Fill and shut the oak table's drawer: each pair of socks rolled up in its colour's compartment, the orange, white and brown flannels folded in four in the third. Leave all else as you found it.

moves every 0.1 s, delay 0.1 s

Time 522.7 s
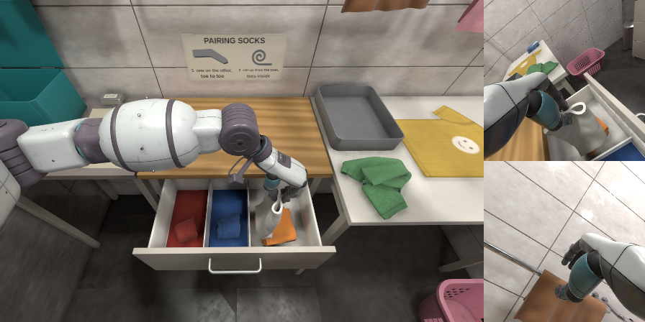C552 R580514416499565576500424565052t521522653i530594655m506594655e658530276 L528632325500600500400500505000t524457654i529435655m506438654e390577314 E500552

L509507500500499500500
L509507501500499500500
L508508501500498500500
L507509501500498499500
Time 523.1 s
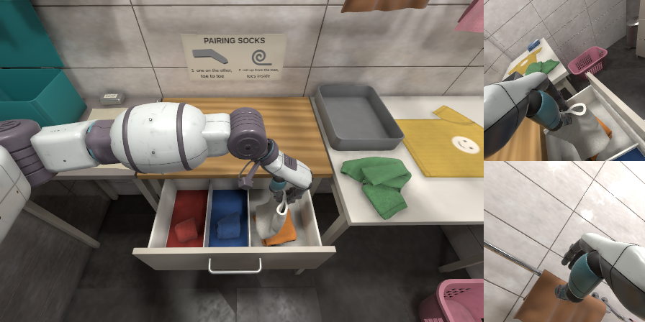C552 R580514416499565576500424565052t521522653i530594655m506594655e658530276 L532636325499600500400499503000t524457654i529435655m506438654e393579316 E500552

L506509501500498499500
L505509501500498500500
L505508501
L504506501501499500500
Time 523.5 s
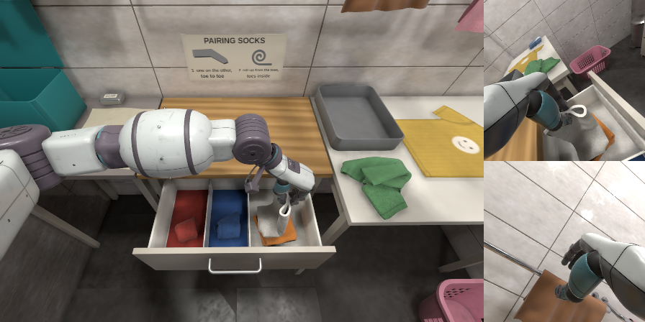C552 R580514416499565576500424565052t521522653i530594655m506594655e658530276 L534640326500600499400500500000t524457654i529435655m506438654e396582316 E500552

hold
hold
hold
hold
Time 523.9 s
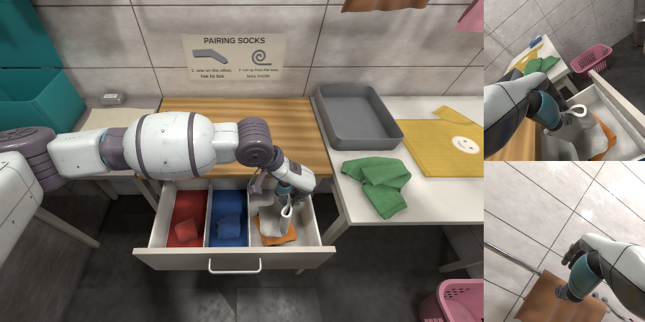C552 R580514416499565576500424565052t521522653i530594655m506594655e658530276 L535640326500600500400500500000t524457654i529435655m506438654e396582316 E500552

hold
L500501500
hold
hold
hold
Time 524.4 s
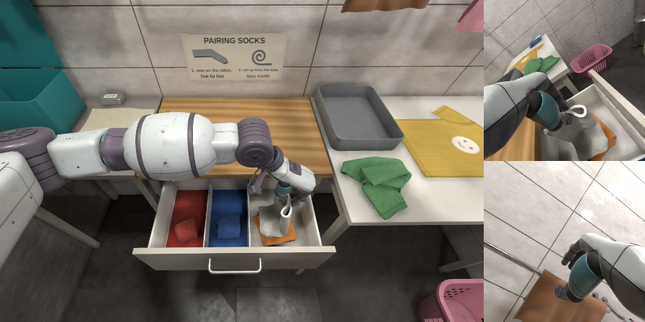C552 R580514416499565576500424565052t521522653i530594655m506594655e658530276 L535641326500600500400500500000t524457654i529435655m506438654e396582315 E500552

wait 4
L498497500
L496495499499501500500
L493492499499502500500
L491490499500503500500
L490489499500503500500
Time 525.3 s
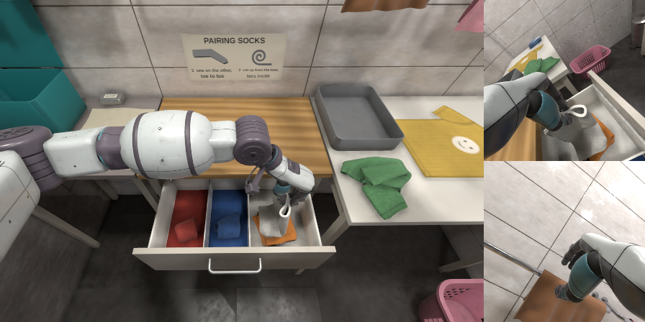C552 R580514416499565576500424565052t521522653i530594655m506594655e658530276 L533638325500600500400500502000t524457654i529435655m506438654e393580315 E500552

L490489499500503500500
L490489499500503500500
L490490499500503500500
L491490499499503500500
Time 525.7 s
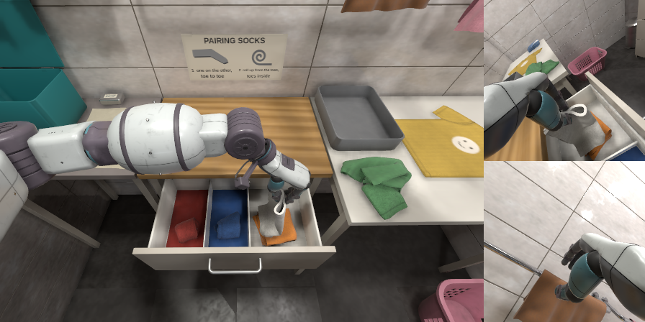C552 R580514416499565576500424565052t521522653i530594655m506594655e658530276 L528634325500600500400500506000t524457654i529435655m506438654e389577314 E500552

L491490499500503501500e493489500
L490489499500503501500e492488500
L489490499500505500500e492490499
L489491499499506500500
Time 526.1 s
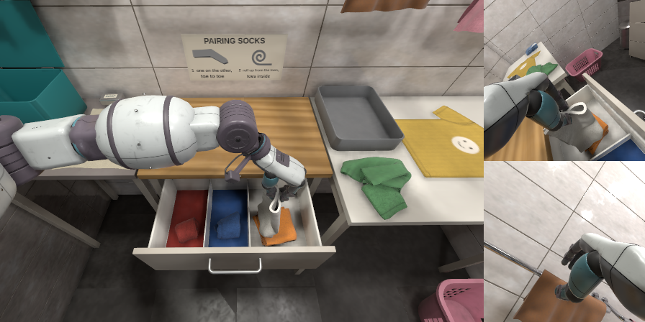C552 R580514416499565576500424565052t521522653i530594655m506594655e658530276 L524629325500600500401500511000t524457654i529435655m506438654e386573314 E500552

L489490500499507500500
L489491500500507500500
L489492499500507500500
L488492499500508501500
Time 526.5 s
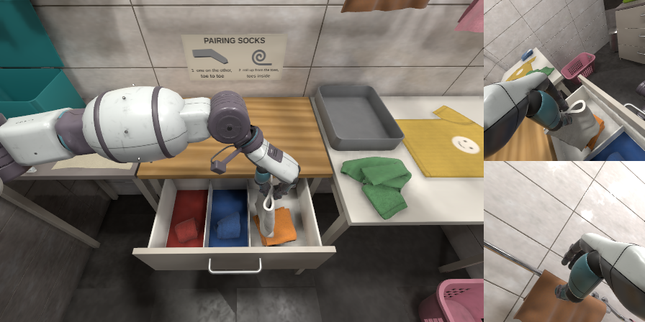C552 R580514416499565576500424565052t521522653i530594655m506594655e658530276 L520625324501600500402500520000t524457654i529435655m506438654e383571313 E500552

L488492499499508501500
L488495499499507500500
L488499500500507500500
L490504500500506500500
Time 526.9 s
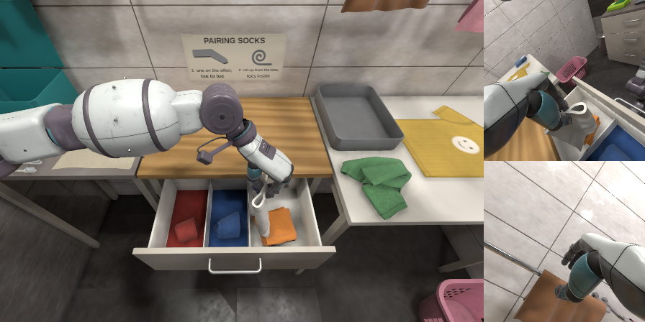C552 R580514416499565576500424565052t521522653i530594655m506594655e658530276 L514623324500600500405500531000t525457654i529435655m506438654e380569311 E500552

L492508499500505501500
L495512499e499501499
L498512500
L500511500499501500500
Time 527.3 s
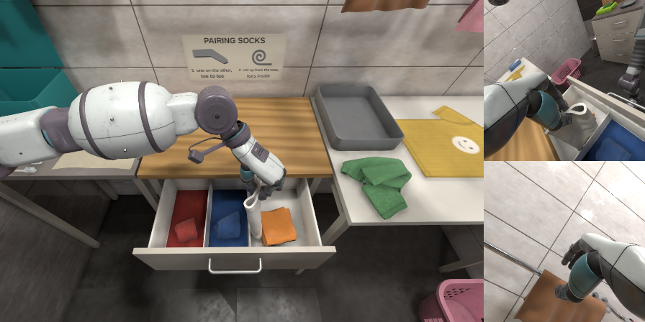C552 R580514416499565576500424565052t521522653i530594655m506594655e658530276 L512626324500600500407500536000t525457654i529435655m506438654e379570310 E500552

L501508500
L501504500500500500500
hold
hold
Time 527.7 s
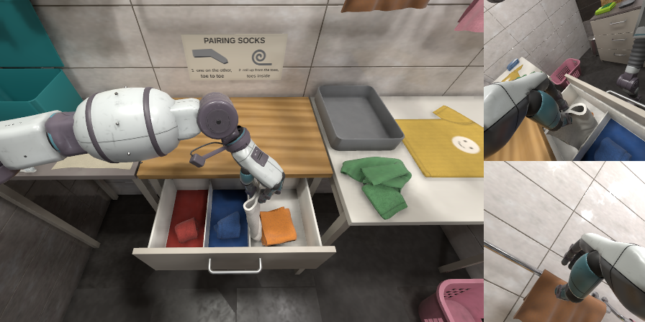C552 R580514416499565576500424565052t521522653i530594655m506594655e658530276 L512629324500600500407500537000t525457654i529435655m506438654e380571310 E500552

hold
hold
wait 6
L502500500
L505500500500499500500
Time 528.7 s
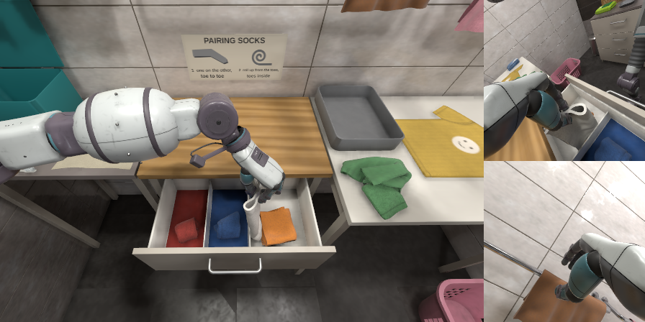C552 R580514416499565576500424565052t521522653i530594655m506594655e658530276 L512629324500600500407500537000t525457654i529435655m506438654e380571310 E500552

L508500501500498500500
L510501501500497500500
L511501501500497500500
L511501500500497500500
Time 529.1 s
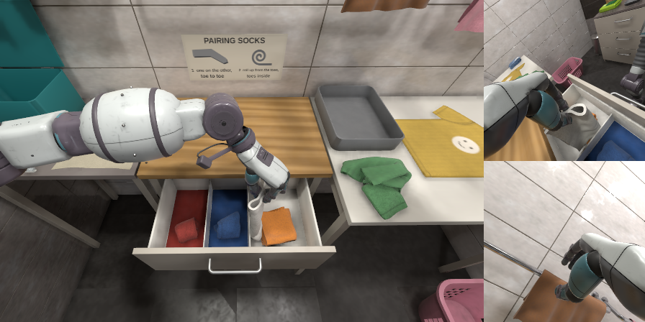C552 R580514416499565576500424565052t521522653i530594655m506594655e658530276 L516629324500600499406500533000t525457654i529435655m506438654e383572312 E500552

L511500500501497500500
L511500500501497500500
L511500500500497500500
L510501501500497499500
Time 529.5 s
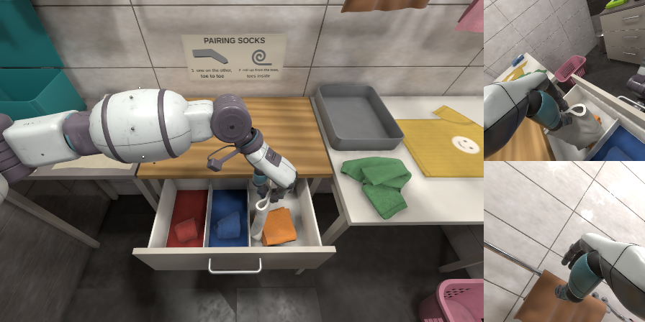C552 R580514416499565576500424565052t521522653i530594655m506594655e658530276 L521630324499600500404499529000t524457654i529435655m506438654e386573314 E500552

L510502501500496499500e506500503
L510503501500495500500
L510504501500495500500
L510505500500495500500
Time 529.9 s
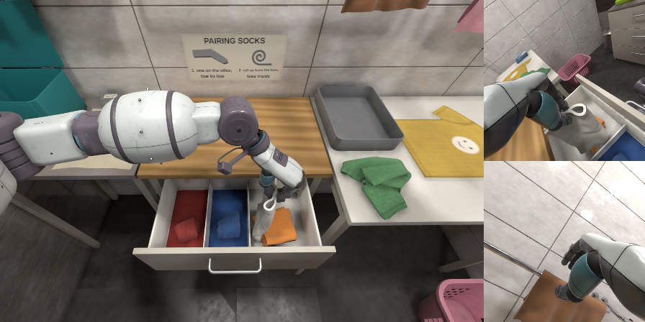C552 R580514416499565576500424565052t521522653i530594655m506594655e658530276 L525631325500600499402500522000t524457654i529435655m506438654e389574315 E500552

L510505501501495500500
L510505501501494500500
L509506501500494499500
L508506501500495499500
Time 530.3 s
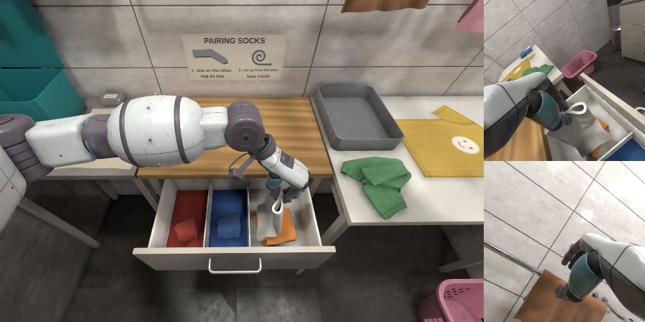C552 R580514416499565576500424565052t521522653i530594655m506594655e658530276 L529634325500600500401500514000t524457654i529435655m506438654e392576316 E500552

L508507501500495500500
L508507501501495500500
L508507501501496500500
L507507501500496500500
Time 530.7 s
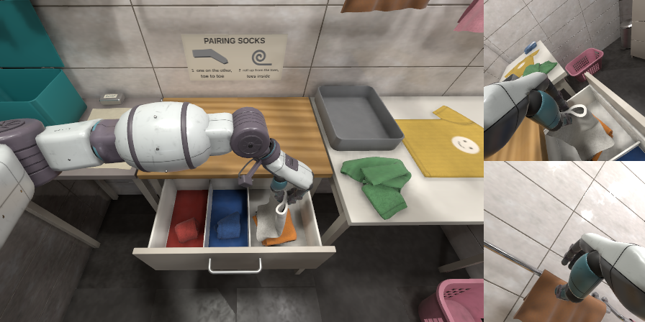C552 R580514416499565576500424565052t521522653i530594655m506594655e658530276 L533637326500600500400500507000t524457654i529435655m506438654e394579316 E500552

L506509501500496500500
L505510500500496500500
L504508500
L503505501501498499500e501501500
